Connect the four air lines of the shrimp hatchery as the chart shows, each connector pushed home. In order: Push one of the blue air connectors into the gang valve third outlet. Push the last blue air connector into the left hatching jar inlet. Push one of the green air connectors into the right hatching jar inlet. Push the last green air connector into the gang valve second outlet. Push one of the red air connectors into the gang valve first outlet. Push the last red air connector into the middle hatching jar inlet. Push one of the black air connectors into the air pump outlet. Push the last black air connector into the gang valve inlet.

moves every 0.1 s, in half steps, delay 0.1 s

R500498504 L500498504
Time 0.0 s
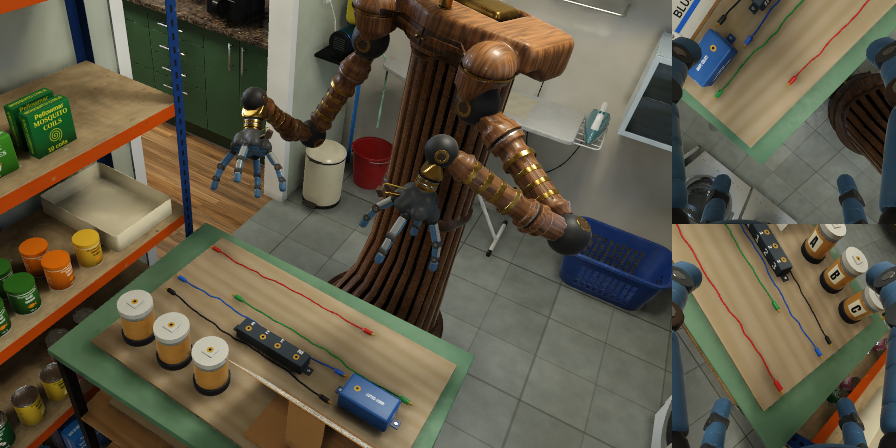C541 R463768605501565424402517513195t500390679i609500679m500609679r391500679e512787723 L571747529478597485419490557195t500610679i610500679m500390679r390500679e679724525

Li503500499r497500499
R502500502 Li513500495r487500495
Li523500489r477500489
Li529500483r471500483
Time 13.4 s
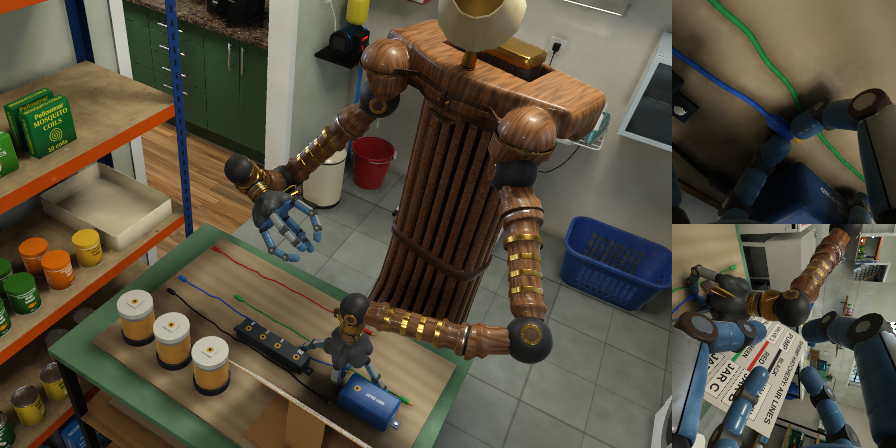C541 R509752524568535436470434431056t500463679i538500679m500538679r462500679e491790647 L544837485500600500548500588007t500522662i640500662m500496662r366500668e643750457

L502474500t500494496i492500506
L502462502i492500505e497480492
L502446502i492500505e493472489
L502432502i492500505e497468488
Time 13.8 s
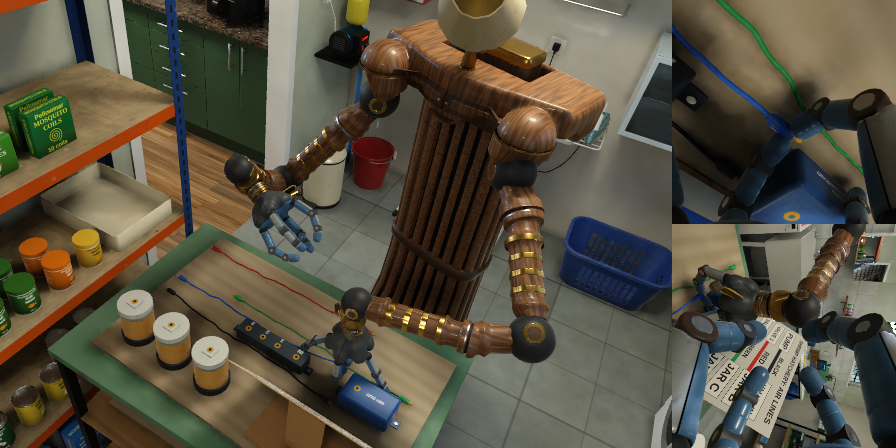C541 R509752524568535436470434431056t500463679i538500679m500538679r462500679e491790647 L544829485500600500548500588007t500522662i630500669m500496662r370500671e643745455

L502422502504502504500i492500505e507466487
L500416502507504507500i492500504
L500408502511506509500i492500504
L502400504513508513500i493500503
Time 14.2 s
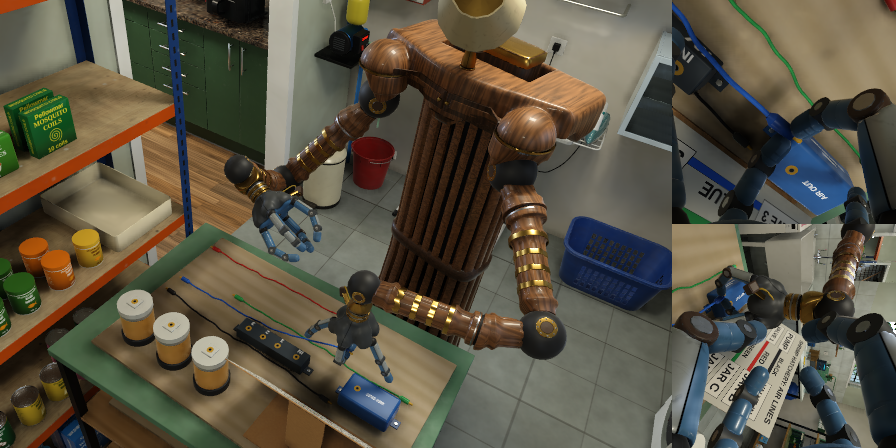C541 R509752524568535436470434431056t500463679i538500679m500538679r462500679e491790647 L544810486495600505551499586007t500522662i620500675m500496662r370500671e648739453

L502398504513508513500e531470491
L502398504513508513500e525470493
L500398502513508513500e523474494
L500398504513508513500e523474494
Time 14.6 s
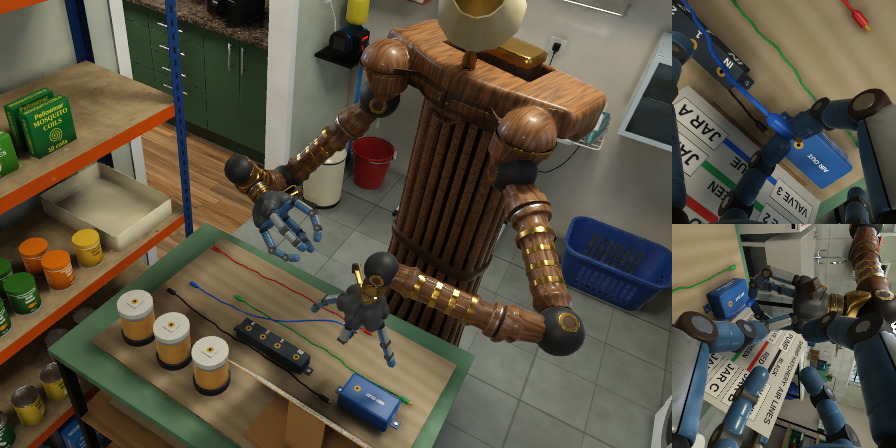C541 R509752524568535436470434431056t500463679i538500679m500538679r462500679e491790647 L544787486484598514556497583007t500522662i616500676m500496662r370500671e655732451

L500398504512508515500e521476496
L500398504512508515500e519478496
L502398504513508513500
L497404512512508515500
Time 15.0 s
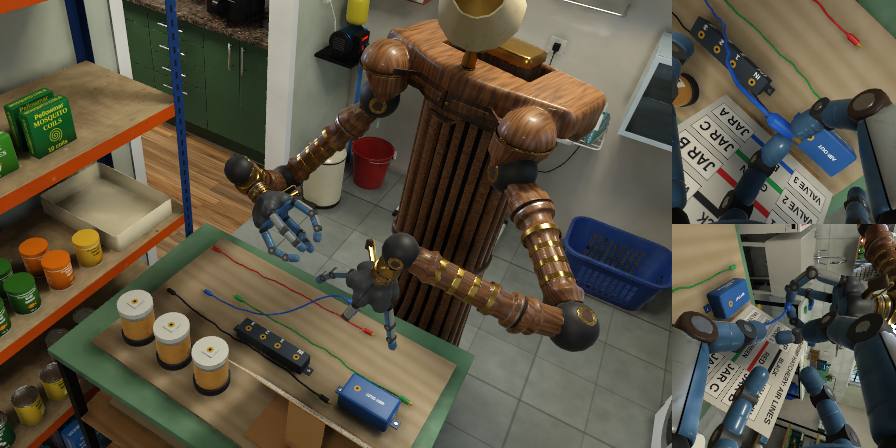C541 R509752524568535436470434431056t500463679i538500679m500538679r462500679e491790647 L543764487475594523561497579007t500522662i616500676m500496662r370500671e659726450

L487428533512508515500
L481468546510506515500
L482528540510506515500e502560516
L489570527510506515500e523582527
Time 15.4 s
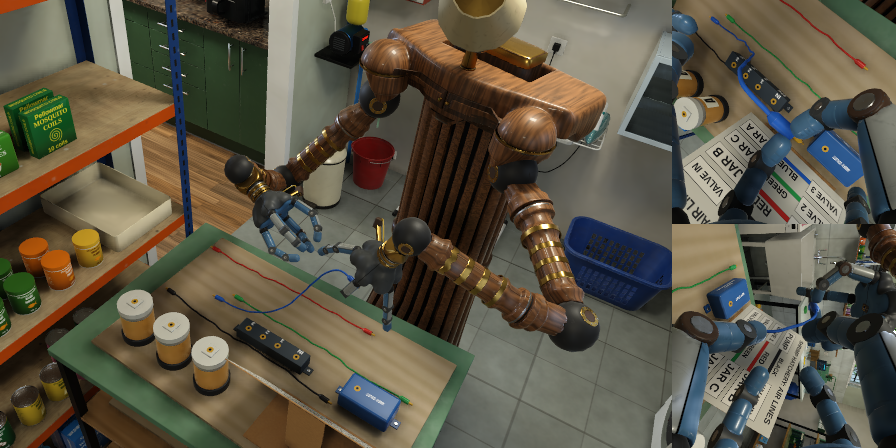C541 R509752524568535436470434431056t500463679i538500679m500538679r462500679e491790647 L539758495465588532566499575007t500522662i616500676m500496662r370500671e659732452

L496572518509506513500
L499552510505504509500
L499526506
L500506504500500502500
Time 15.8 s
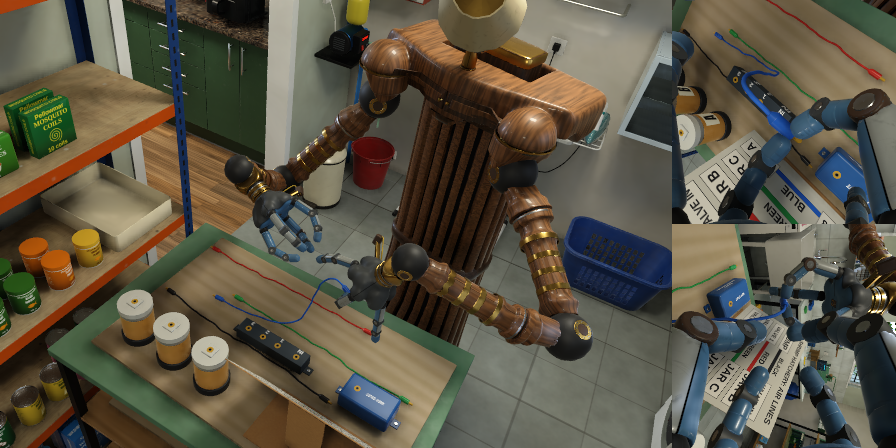C541 R510752524568536436470434431056t500463679i538500679m500538679r462500679e491790647 L538770497461584537568500573007t500522662i616500676m500496662r370500671e663744457

hold
hold
hold
R527508491
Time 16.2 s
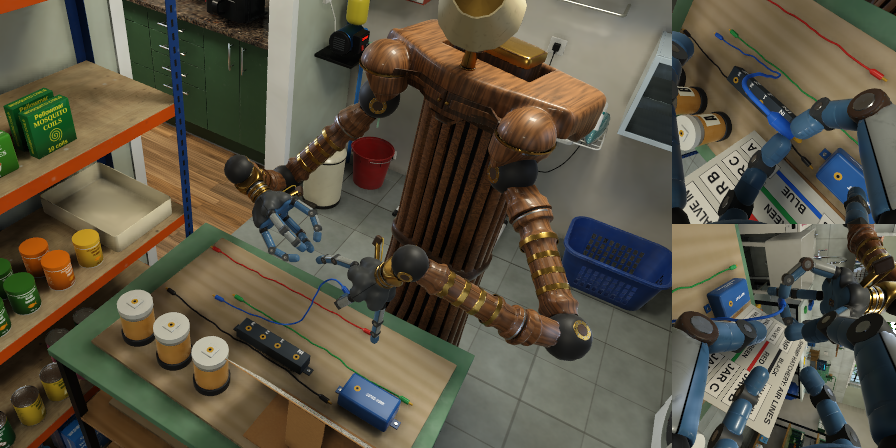C541 R509752524568536436470434431056t500463679i538500679m500538679r462500679e491790647 L538770497460584537568500573007t500522662i616500676m500496662r370500671e664744457

R553520477t500503500i497500500m500498500r503500500
R567528459t500505500i495500500m500495500r505500500e522516478
R568532445t500507500i493500500m500493500r505500500
R566534443i495500500m500495500r506500500
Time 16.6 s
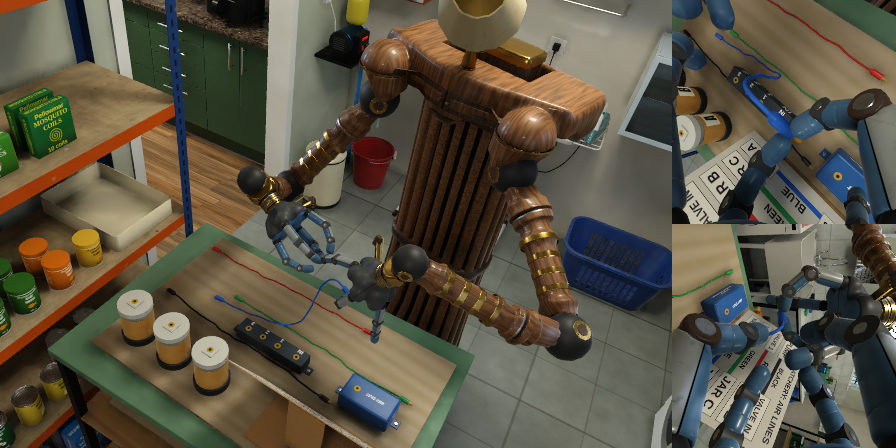C541 R523758515569536436470434431047t500468679i533500679m500534679r466500679e496794642 L538770497460584537568500573007t500522662i615500677m500496662r370500671e664744457

R562532446t500505500i495500500m500495500r506500500
R551524455t500504500i495500500m500495500r505500500
R540518466t500502499i496500499m500496499r504500498
R529514477t500510495i485500493m500485493r515500493e501500486
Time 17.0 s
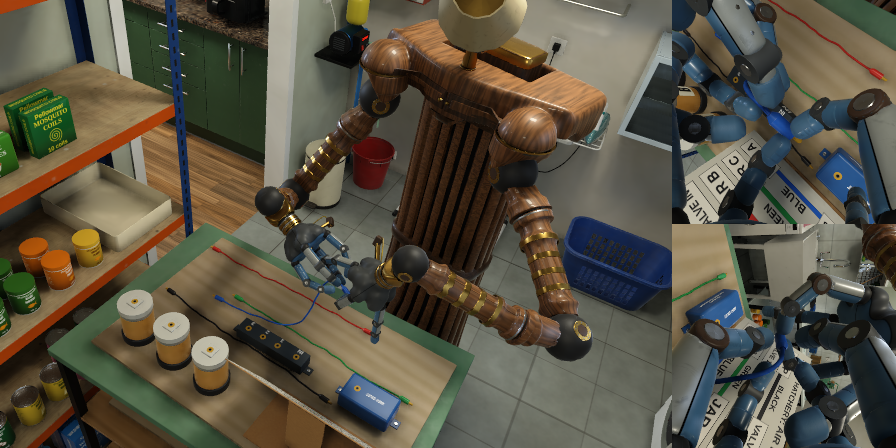C541 R534764504569536437470434431036t500473679i528500679m500528679r472500679e500796635 L538770497460584537568500573007t500522662i615500677m500496662r370500671e664744457

R518508486t500502499i497500499m500497499r503500499e499498492
R507502495t500506498i491500496m500491496r509500496
R502500502t500509496i487500493m500487493r513500493
Rt500496502i506500503m500505503r494500503
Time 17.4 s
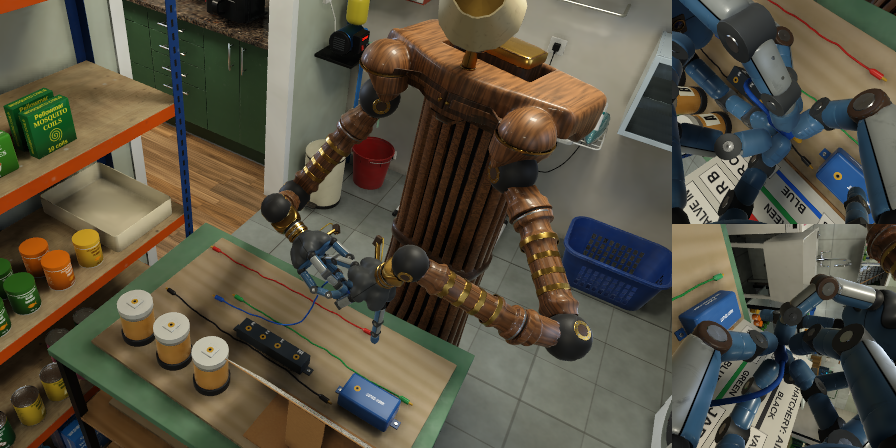C541 R537766502568536436470434431015t500482675i515500673m500516673r484500673e500796635 L538770497460584537568500573007t500522662i615500677m500496662r370500671e664744457

Rt500494504m500509506
Rt500497502i503500503m500505503r497500502
R502500502t500512494i483500491m500484491r518500491
Rt500501501i501500501m500500501r499500501
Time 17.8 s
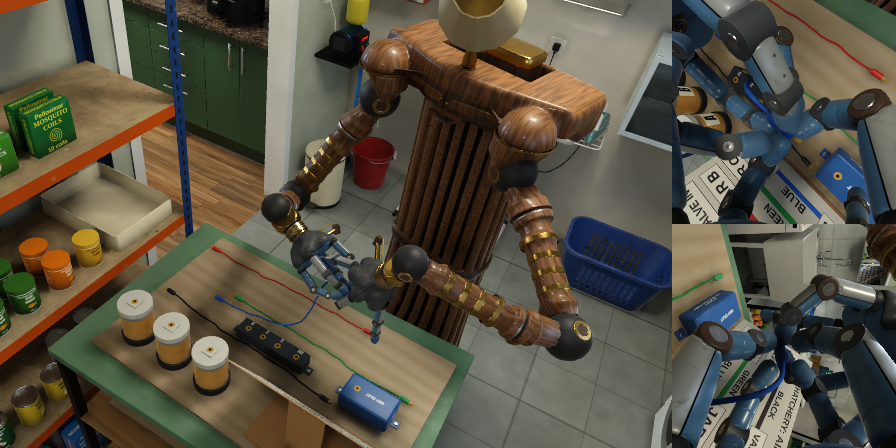C541 R537766502568536436470434431018t500481676i517500675m500518675r482500675e500796635 L538770497460584537568500573007t500522662i615500677m500496662r370500671e664744457

Rt500499503i502500504m500503504r494500504
Rt500499500i499500500m500501501r502500499
Rt500513493i480500489m500482490r521500489
Rt500522486i468500478m500469479r533500479
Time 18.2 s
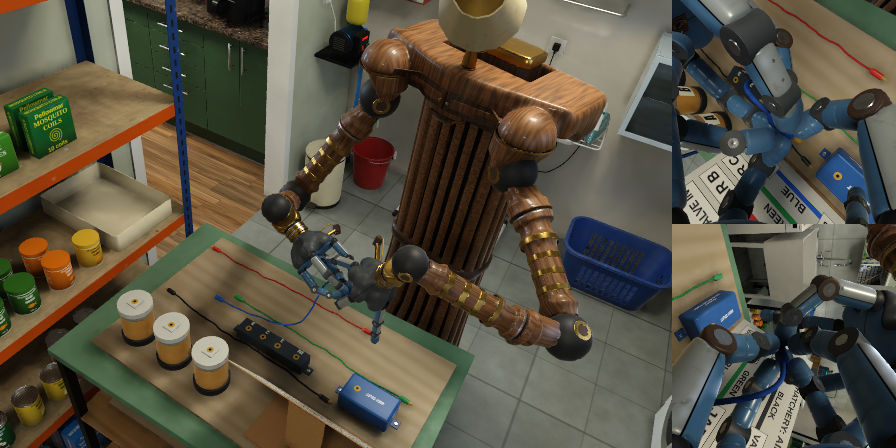C541 R537766502568536436470434431011t500484675i514500675m500514674r484500675e500796635 L538770497460584537568500573007t500522662i615500677m500496662r370500671e664744457

Rt500494503i507500503m500507504r494500503
Rt500503498i494500497m500496498r507499496
Rt500513492i480500487m500482488r521499486
Rt500517489i475500483m500476483r526499482
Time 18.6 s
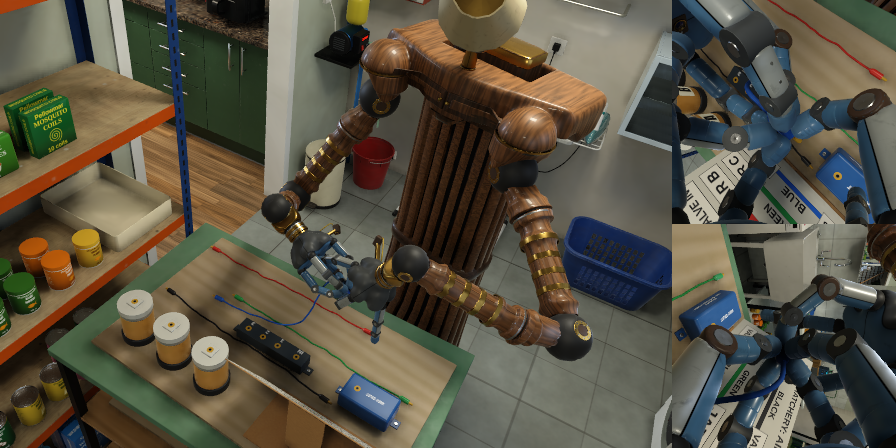C541 R537766502568536436470434431009t500484675i513500674m500513674r485500675e500796634 L538770497460584537568500573007t500522662i615500677m500496662r370500671e664744457

Rt500515490i477500484m500479485r524499483
Rt500515490r524499483
Rt500516490i477500484m500479485r525499483
Ri476500483m500478485r525499482
Rm500477484r526499482
Rt500517489i475500482r527499481
Rm500476483
Ri474500481r528499480
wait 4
R499496506
hold
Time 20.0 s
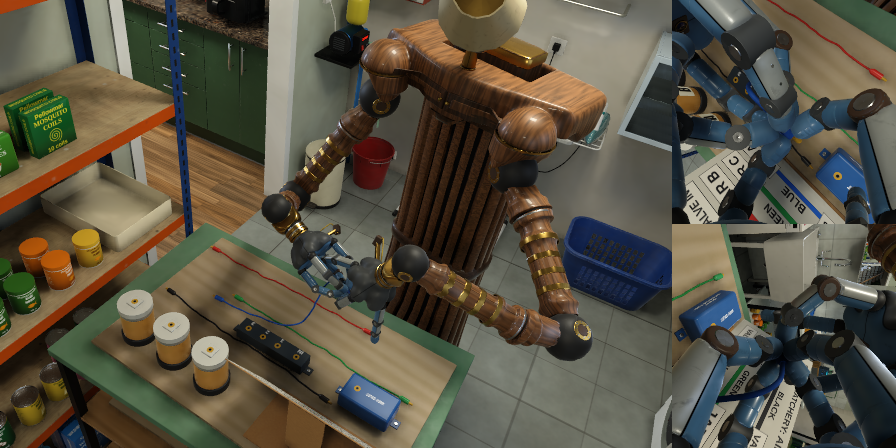C541 R537766502568536436470434431008t500485675i512500674m500512674r485500675e500796634 L538770497460584537568500573007t500522662i615500677m501496662r370500671e664744457

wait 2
Lt500497498m499505496
L502500502t500499500m500501500
Lt500501500m500499500
Lt500502500m500498500
Lt500503499m499498499
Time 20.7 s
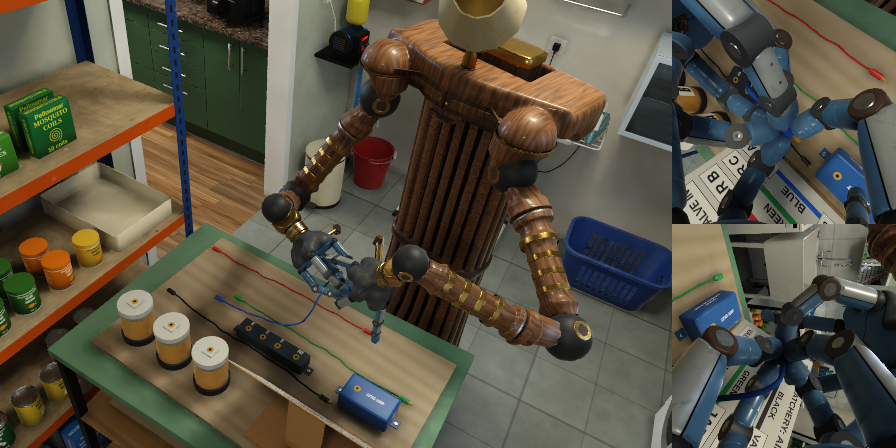C541 R537766502568536436470434431008t500485675i512500674m500512674r485500675e500796635 L539770497460584537568500573009t500524662i615500677m501495662r370500671e664744457

Lt500503500i502500499m499496500r499500499
Lt500508501i513500494m499486501r493500495
Lt500506501i521500489m500483501r493500495
Rt500518488i474499481r528498479 Lt500502501i517500490m500487501r487500490
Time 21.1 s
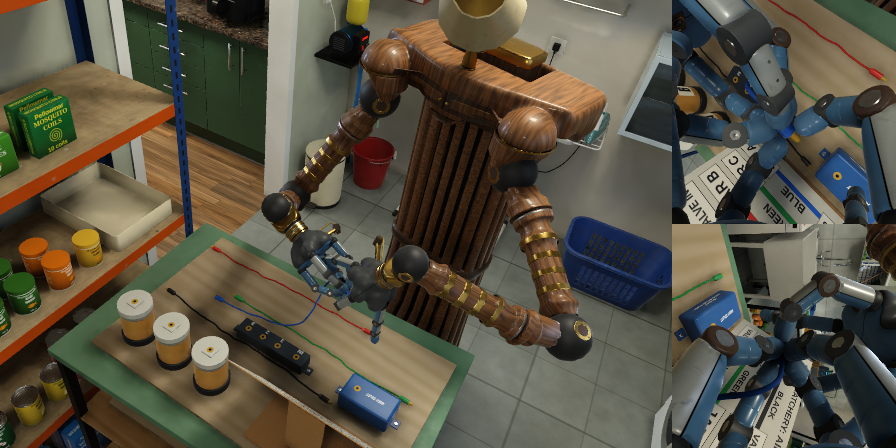C541 R537766502568536436470434431008t500485675i512500674m500512673r485500675e500796635 L539770497460584537568500573024t500530662i623500673m500486662r369500669e664744457

Lt500498500i514500490
Lt500496500i516500488r491500492
Lt500496500i517500487r495500496
Lt500496500i519500486r495500496
